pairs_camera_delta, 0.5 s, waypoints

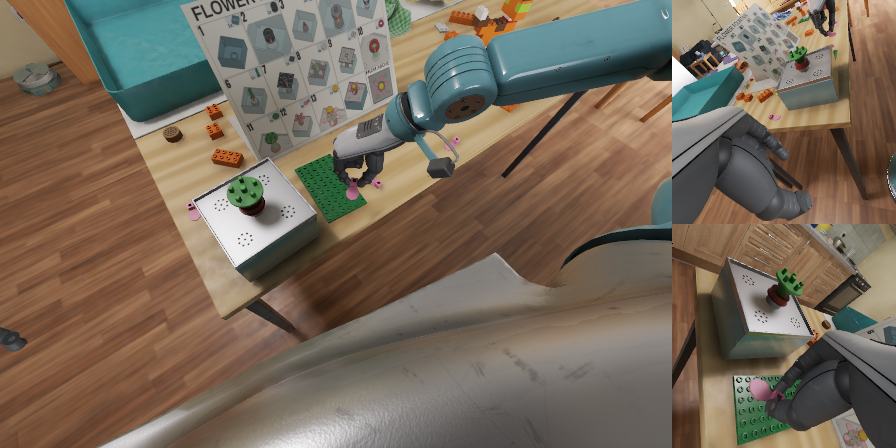R 34 -78 476, 0 45 89, -98 -18 9, 1, tips 15 36 124, 16 59 125, 7 45 62. L -378 161 286, 18 51 84, -29 84 -45, 28, tips 15 -17 124, 15 -77 126, 7 -43 74. Base. Camera 490, 0 -46 -89

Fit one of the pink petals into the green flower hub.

R: position x=+0 y=+0 z=+0 rotation rx=+0.0 ry=+0.1 rz=+0.0 grip=-1 thumb thumb_x=+1 thumb_y=+9 thumb_z=-3 index index_x=+2 index_y=-9 index_z=-3 middle middle_x=+0 middle_y=+0 middle_z=+0 | L: position x=+0 y=+0 z=+0 rotation rx=+0.0 ry=+0.0 rz=+0.0 thumb thumb_x=-1 thumb_y=+0 thumb_z=+0 middle middle_x=+0 middle_y=+0 middle_z=+0 | base forward=-18 left=+65 turn_left=-9.0
